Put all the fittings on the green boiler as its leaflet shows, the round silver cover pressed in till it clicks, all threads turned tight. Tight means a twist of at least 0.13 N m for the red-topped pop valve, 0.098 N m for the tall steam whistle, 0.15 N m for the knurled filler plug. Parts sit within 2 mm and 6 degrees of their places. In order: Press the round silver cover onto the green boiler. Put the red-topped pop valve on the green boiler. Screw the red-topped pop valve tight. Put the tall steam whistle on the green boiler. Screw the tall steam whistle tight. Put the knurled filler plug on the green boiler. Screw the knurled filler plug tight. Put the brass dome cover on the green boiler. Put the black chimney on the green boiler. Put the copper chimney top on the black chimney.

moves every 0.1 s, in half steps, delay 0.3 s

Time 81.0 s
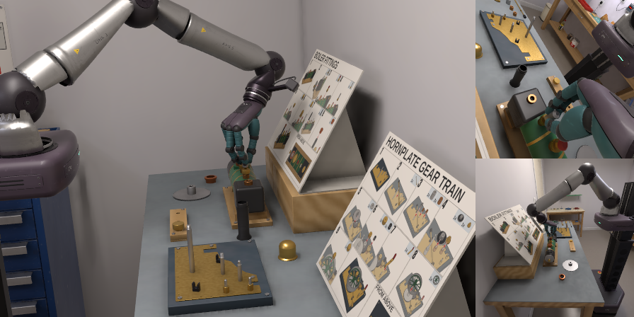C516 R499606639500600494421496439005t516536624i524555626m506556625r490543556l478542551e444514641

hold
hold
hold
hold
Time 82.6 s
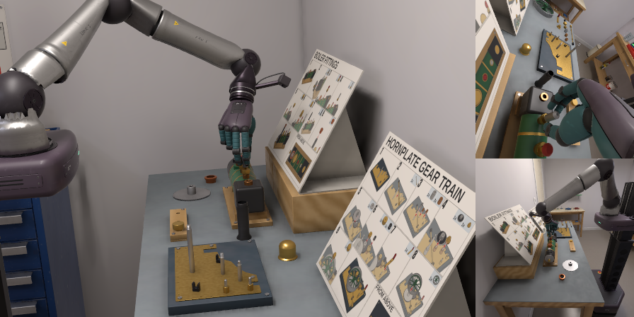C516 R499605639500600500486500401022t515529624i524565625m506565625r490541561l479540556e426511655

R494498497500356498500r500500501
R494498499500356498500l501499501
R494500497500364498500
R494498497500374498500
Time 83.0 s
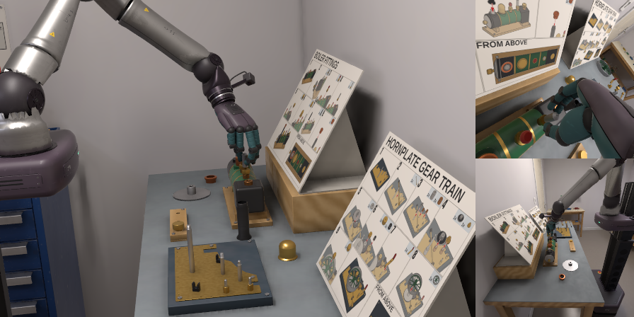C516 R499605639499600500566500425021t516529624i523565625m506565625r490540565l478540559e413497652

R496498496502386498500
R498496498502396498500e574462360
R500494496504404498500e572476362
R498494500502406500500e559492391
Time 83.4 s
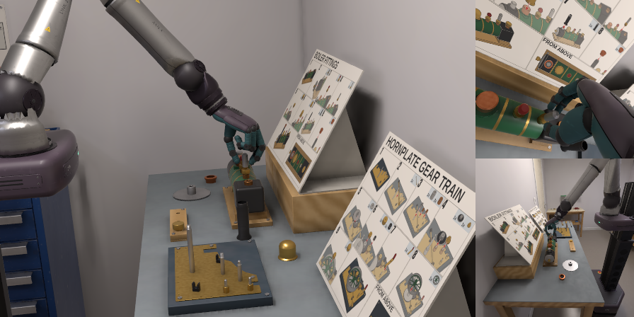C516 R498606639500600499600500495021t516529624i523565625m506565625r490540566l479539559e414486638

R498496498502402500500e551506431
R496498498502396502500
R496500496502386502500
R499500494502374502500
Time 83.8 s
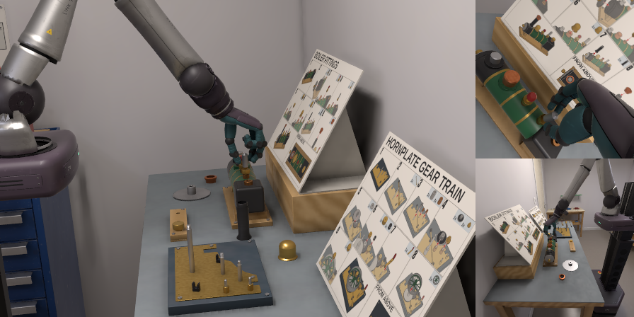C516 R499605639501600499586500551021t516529624i523565625m506565625r490540566l479539559e425481616

R501500492500364502500
R501500492500358502500
R501500494500356502500
R499498494500356502500
